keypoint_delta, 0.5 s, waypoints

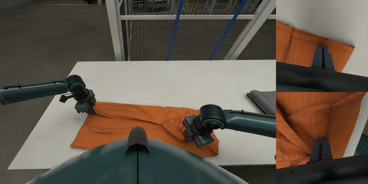R 230 510 170, 0 100 1, 31 1 -95, 4. L -256 512 315, -1 100 0, 3 0 100, 3. Base. Head 0 48. Camera 1336, 0 74 67, 100 0 0

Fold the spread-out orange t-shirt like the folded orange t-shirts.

R500493506501500495498500504 L501496502500501496500501505 B499500500 E500500
